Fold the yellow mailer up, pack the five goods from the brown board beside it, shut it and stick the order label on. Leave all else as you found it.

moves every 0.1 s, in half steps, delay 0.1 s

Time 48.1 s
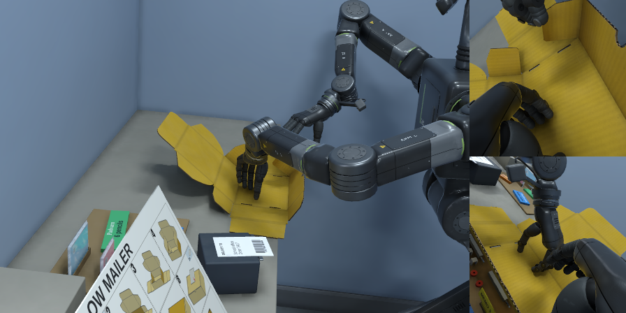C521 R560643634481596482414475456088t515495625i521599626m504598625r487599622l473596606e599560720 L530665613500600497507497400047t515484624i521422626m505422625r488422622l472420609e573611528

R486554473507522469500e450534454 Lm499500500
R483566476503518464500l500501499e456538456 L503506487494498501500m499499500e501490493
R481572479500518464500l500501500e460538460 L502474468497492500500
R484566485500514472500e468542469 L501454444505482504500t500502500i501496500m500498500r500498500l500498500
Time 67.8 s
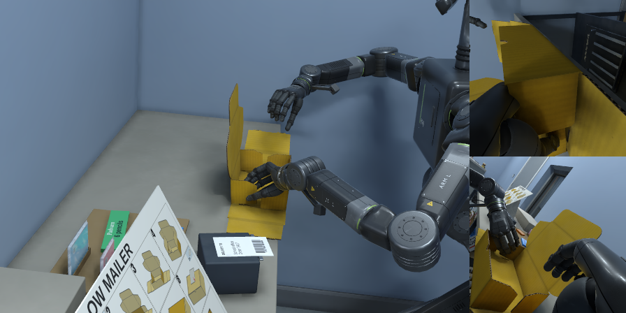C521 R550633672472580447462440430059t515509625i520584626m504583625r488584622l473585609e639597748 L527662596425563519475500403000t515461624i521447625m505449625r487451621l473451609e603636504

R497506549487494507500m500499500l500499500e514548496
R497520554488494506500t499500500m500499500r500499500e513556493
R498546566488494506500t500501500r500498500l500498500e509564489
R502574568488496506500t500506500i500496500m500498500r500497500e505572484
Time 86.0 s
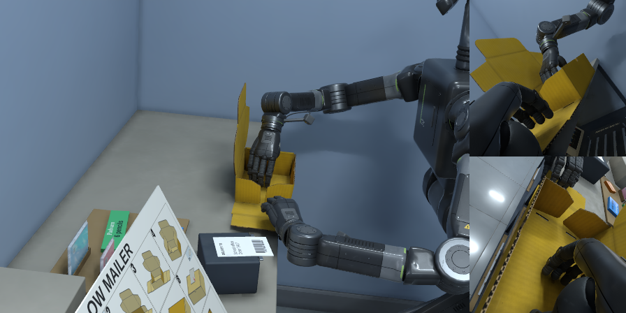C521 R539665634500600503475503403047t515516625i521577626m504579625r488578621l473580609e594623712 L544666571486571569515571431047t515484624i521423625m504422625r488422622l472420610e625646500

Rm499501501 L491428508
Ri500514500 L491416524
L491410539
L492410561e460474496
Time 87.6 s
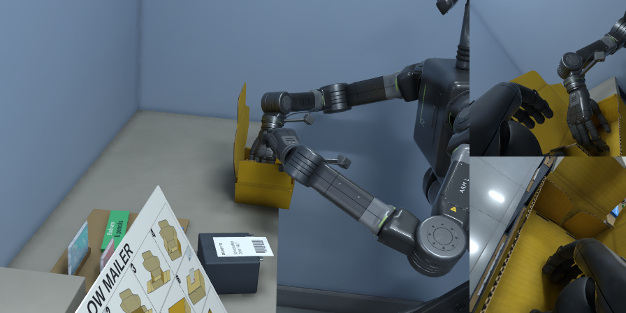C521 R539665634500600503475503403048t515516625i521579626m504578626r488578621l473580609e594623712 L541630585485571569515570431047t515483624i521422625m504421625r488421622l472419610e611634497

Ri500509500 L478528387501496498500i500499500m499500500r500499500l500500499
Rm500501500 L482550401500494500500m500501500l500501500e535498482
L487576415498492499500t500499500i500501500m500502500r500501500
Ri500508500 L491596431498490499500l500501500
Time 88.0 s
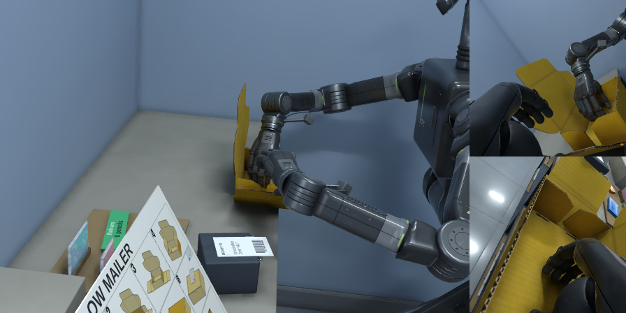C521 R539665634500600503475503403047t515516625i521579626m504578626r488578621l473580609e594623712 L537637563482570569518571432049t515485624i521421625m504421625r488420622l472419609e618634493

L495598449498490499500
L497566472i500501500r500501500
L498526490
hold
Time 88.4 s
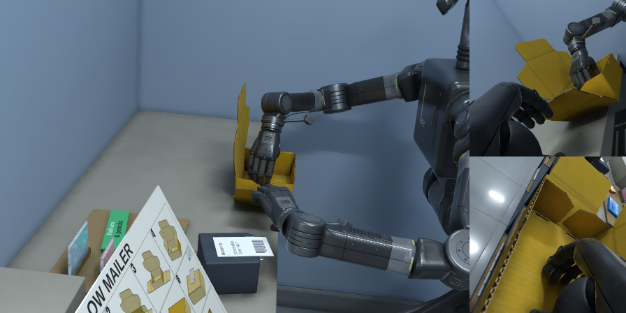C521 R539665634500600503475503403047t515516625i521579625m504578625r488578621l473580609e594623712 L537653554479571568522571433047t515484624i521422625m504422625r488421622l472420609e624638494

L499500502
Ri500507501 L499500502500498500500
hold
L499500502500500500500
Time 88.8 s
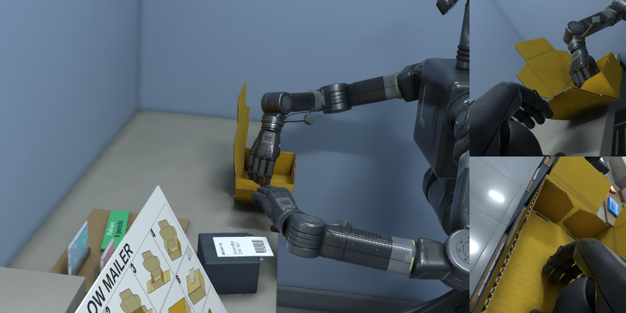C521 R539665634500600503475503403047t515516625i521579625m504578625r488578621l473580609e594623712 L537653554479571567522571433047t515484624i521422625m504422625r488422622l472420609e624638494

L500506516
L503516541502500501500
Ri501506501 L508522560t500502500i500498500m500498500r500498500l500498500e504520514
L510518567504500501500e502520517
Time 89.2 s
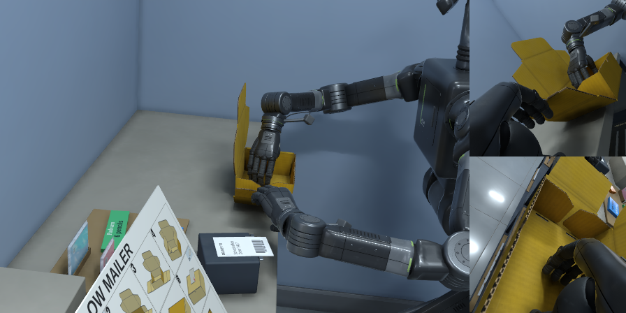C521 R539665634500600503475503403047t515516625i521579625m504577625r488578621l473580609e594623712 L537655559478570568522571433047t515484624i521422625m504422625r488422622l472420609e624640495

L507496565506506502500t500506500i500495500m500495500r500495500l500497500e491516518
L502466564507514503500t500508500i500492500m500492500r500492500l500493500e471510520
L498448563507524503500t500505500i500496500m500495500r500496500l500497500
Ri500506501 L494446565507528501500t500508500i500493500m500491500r500493500l501495500
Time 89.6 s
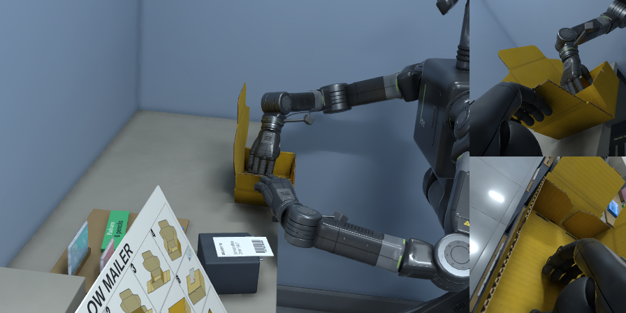C521 R539665634500600503475503403047t515516625i521578625m504577625r488578621l473580609e594623712 L539652572482567572516574435060t515490624i521416625m504416625r488415622l472413609e622643499

L492458568506530499500t500503500i500497500m500495500r500497500l500497500
L492472568504528501500t500508500i500492500m500489500r500492500l500494499
L492490563503522500500i500491500m500494500r500494500l500494498
Ri500506500m500502500 L495506557500516500500i500491500m500496500l500495498
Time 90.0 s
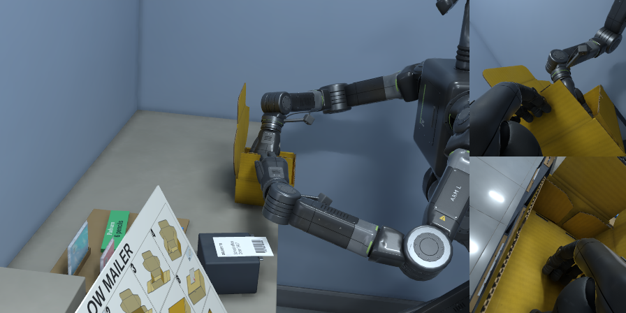C521 R539665633500600503475503403047t515516625i521578626m504578625r488578621l473580609e594623712 L538645585496564576503577436073t515497625i521410626m504407626r487409622l473409609e609644506

L495518550497512500500i500495499m500501500r500499500
Ri500505500 L496524546494508501500e477502525
Ri500505501 L497522542487504500500t500498500i500503500m500504500r500502500l500502501
Rm500502501 L498516537476502501500t501495501i500502501m500501500
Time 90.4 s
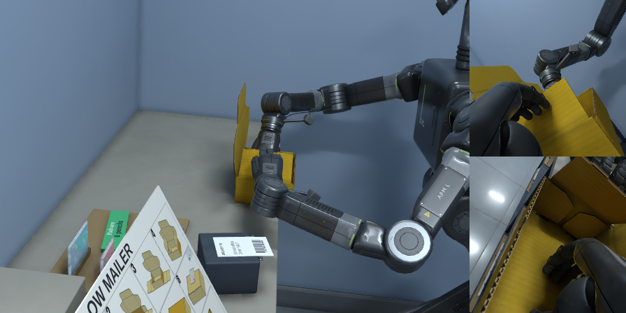C521 R539666633500600503475503403047t515516625i521579625m504578625r488578621l473580609e594623712 L538648595502566575498575434080t514500624i521404625m504406625r487406622l473405607e603645514

L498510534468502502500t501486500i500507501m500504500r500504500l500503501
L496506530462502503500t501474499i499513501m500506500
Ri500504501 L497506526461500504500t501476498i499513500r500504500l500502501
L495506519461498507500t501475495i499517499m500511499r500502500
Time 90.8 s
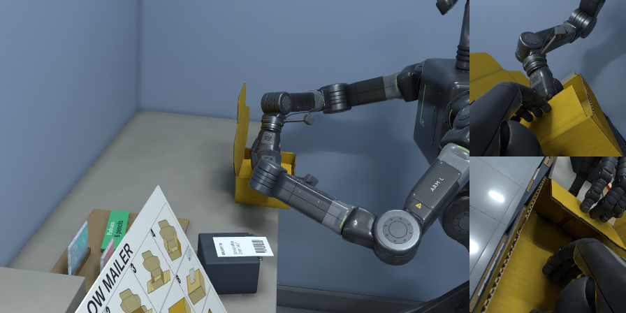C521 R539665633500600503475503403047t515516625i521578625m504578625r488578621l473580609e594623712 L537651601502581559496559419055t515482625i521413626m504412625r487410622l473409608e597640515

L495508516461498510500t501484496i500512498m500507499
L495510519463498511500t500497499i500504499m500503500r500501500
Rm500502501 L495514519466498516500t498510501i501495500m500497501r500503500l500502500
L493522518468496523500t497515501i500492501m500496501e482476501
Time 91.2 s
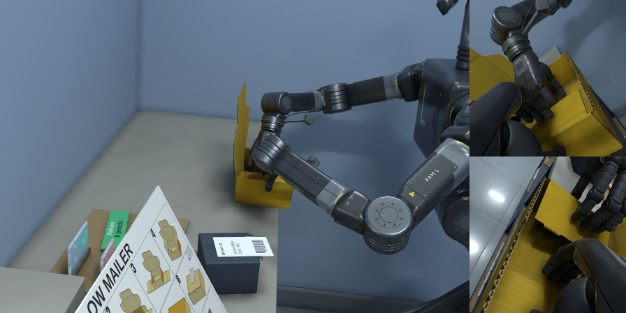C521 R539665633500600503475503403046t515516625i521577625m504578625r488578621l473580609e594623712 L536653602495594535494535406043t518478623i521423625m504419625r488412622l473410609e591633514

L490530512472496529500t497509500i500497500m500501500r500506500l500506500
Ri500505501 L486532504476498532500t499504500i500501500
L483534496481498533500t500495500i500499500m500505500r500504500l499505500
L480536489485498534500i500499500m500505500r500505500l499505500
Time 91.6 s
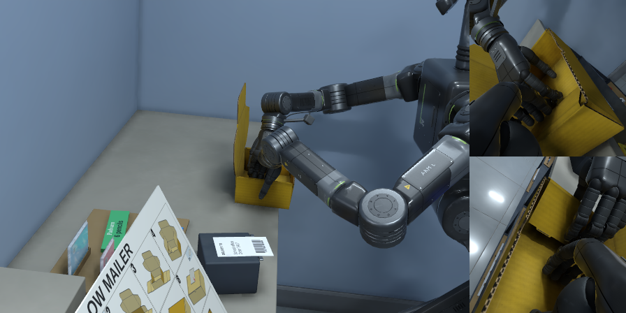C521 R539665634500600503475503403048t515516625i521578625m504579625r488578621l473580609e594623712 L533659604476595517491515402057t515489624i521416625m504418625r488418622l473416609e588630514

L480534486490498528500t500490500m499500500r500510500l500510500
Ri500504501m500500501 L480528484495498519500t500489500m500499500r500512500l500513500
L484516487497500510500t500489500r500512500l500512500
L491508492t500501500i500501500m500501500r500498500l500495500
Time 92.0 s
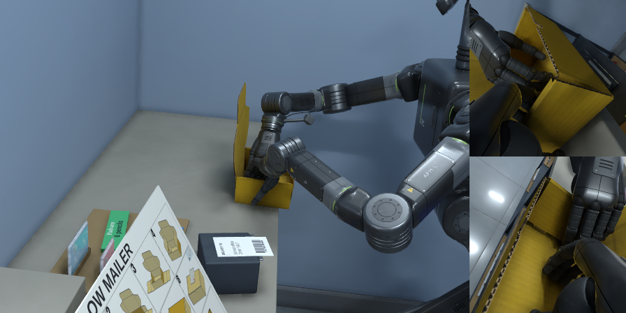C521 R539665633500600503475503403048t515516625i521578626m504579626r488578621l473580609e594623712 L529665601459591511490508401046t515478624i521415625m504419625r488426622l473428609e591632513

Lt501495499i500508500m500505500r500497499l500493500
Rm499500501 Lt501483495i500515499m500509499r500497499l500494500
Rm499499500 Lt502478494i500515499m500509499r500504499
Lt502474490i499516497m500509498
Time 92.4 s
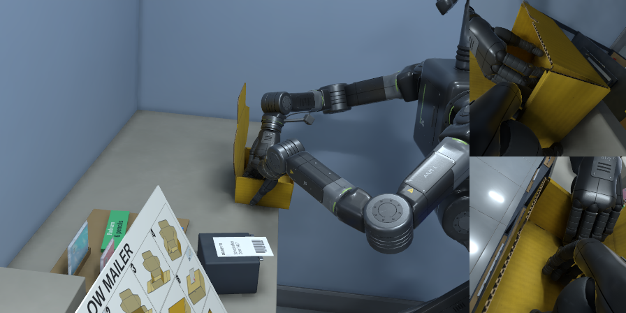C521 R539665633500600503475503403047t515516625i521578626m504578626r488578621l473580609e594623712 L528665601458590511490507401029t516467622i521423625m504424625r487425621l472423609e591632512

Ri501504500 Li499513497m500506498r500504499
Lt503477490i499517496m500510498r500504499l500504500
Lm500510498l500505500
Lt503477490i500517496m500510498l500505500
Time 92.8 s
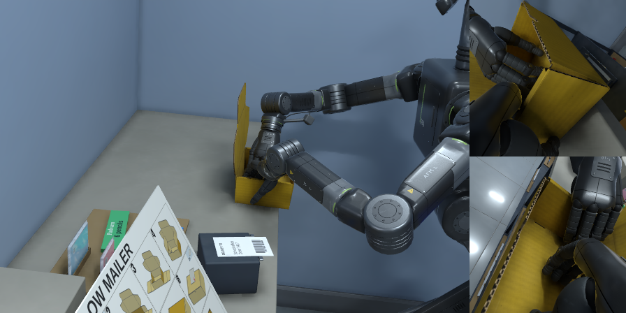C521 R539666633500600503475503403046t515516625i521577625m504577625r488578621l473580609e594623712 L528665600459590511490507401020t516463621i520428625m504429624r487429621l472426609e591632512

Rm500501501 L500498503t503476489m500509498r500502500l500504500
Lt503476489i500513497r500502500l500504500
Ri500505501 Lm500507498
Rm500501501 Lt503477490m501506499r500502500l500503500
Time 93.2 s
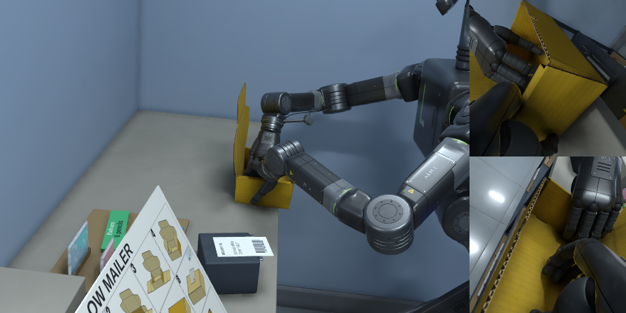C521 R539666633500600503475503403046t515516625i521577625m504577625r488578621l473580609e594623712 L528666599459590510490507401010t516459621i521435624m504435623r487432620l472431609e591632512

Ri500506501 Lt503477489i500509497m501506499l500503500
Rm501503501 Lt503477489i500509497m500506499r500502500l500503500
Li500509498m500506499r500502500l500503500
Ri500508501
Lt503477488m500506498r500502500
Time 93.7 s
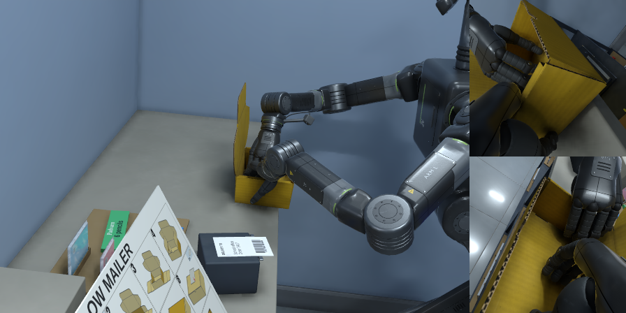C521 R539666633500600503475503403045t515516625i521576625m504576625r488578621l473580609e594623712 L528666599459590510490507401004t516457621i521439623m504438624r487435620l472435609e591632512

Rm500503501 Lt503476488l500502500
Rm500503501 Lr500502500
Ri500508502m500504501
hold
Ri500509501 Lr500502500
Ll501501499
hold
Lr501503499l501502500
Ri500510501m499501501 L502498510500500503500t502479490i499506498m501505498l500501500
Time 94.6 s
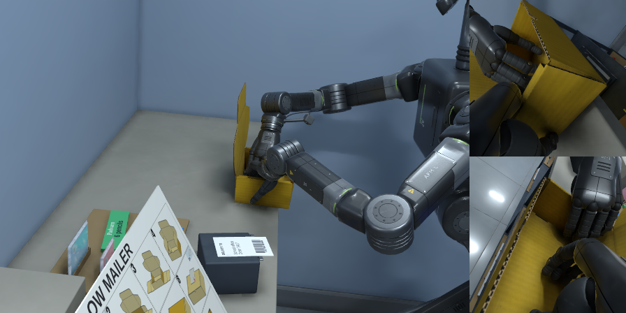C521 R539665633500600503475503403047t515516625i521577626m504579625r488578621l473580609e594623712 L528665599459590510490507401004t516458621i521439624m504438624r487437621l473436609e591632512

Rm499500501 L501500508503498513500t501484493i499504499m500503499r500502500
L501500508504498524500t501487495i500502499m500502499r500501500
Ri500510500 L501502508505498532500t500489496i500501500m500501500
L498506509504498534500t500490496i500499500
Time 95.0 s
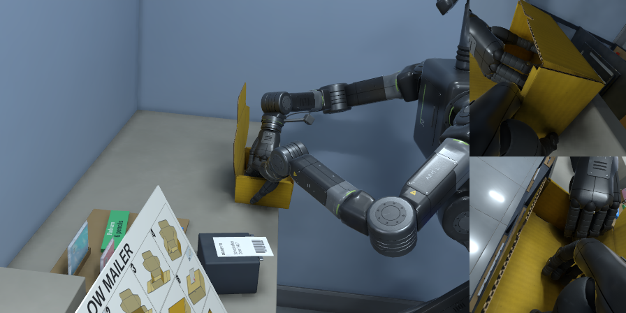C521 R539665633500600503475503403047t515516625i521577626m504579626r488578621l473580609e594623712 L528665599452587511490507401005t516458622i521439624m504438624r488437621l472436609e593633511

Ri501511500m500499500 L497512507504498534500t499491497
L497518507504498534500t499493498m500500499
L501522506t499497499m499500500
Rm500498501 L500524503500502513500t499499499m500499500r500499500l500499500
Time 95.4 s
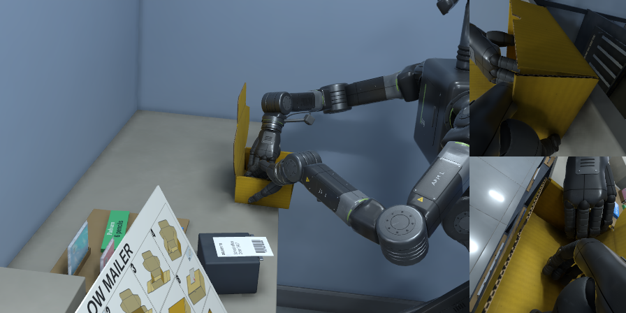C521 R539665634500600503475503403048t515516625i521578625m504580625r488578621l473580609e594623712 L527664600434574511491507401008t517461623i521438624m504439624r488438621l473437609e598636509

Lt499498499i500499500m500498501r500498500l500498500
Rm500496501 Lt499499499i500498500m500497500r500497500l500497500
Lt500499499i500497500m500496500r500496500l500497500
Li500499500m500499500r500498500l500497500
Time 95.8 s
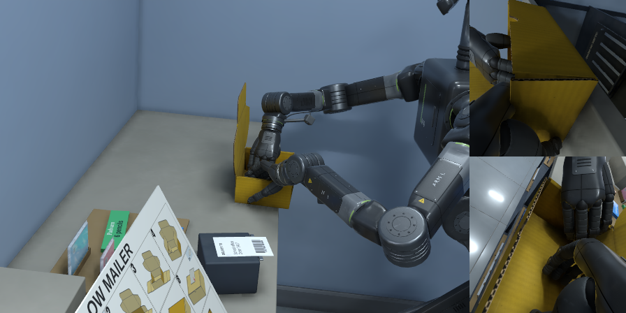C521 R539665634500600503475503403048t515516625i521578625m504580625r488578621l473580609e594623712 L527664601433573512491508401013t517465624i521437624m504437624r488436621l473435609e599636509

Ri501509501m500496501 Li500501500
Rm500495500 Lt499499499i500501500m500499500r500499500l500497500
Ri501508501 L499514494497500510500t498506500i500498501m500497501r500498501l500496500
L499504492t498507500l500497500
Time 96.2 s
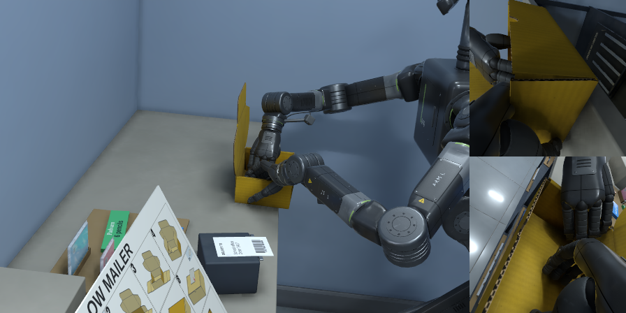C521 R539665634500600503475503403048t515516625i521579626m504579626r488578621l473580609e594623712 L527664601433573512490508401016t517466623i521437624m504435624r488433621l473431609e599637509

Rm500497500 L498496490496500512500t498511501i500494501m500495501r500496500l500496500
Ri501507500m500501500 L498490490496500512500t499507501i500495501r500496500
Rm500502500 L499500492i500495501
Ri500506500m500503500 L499514494
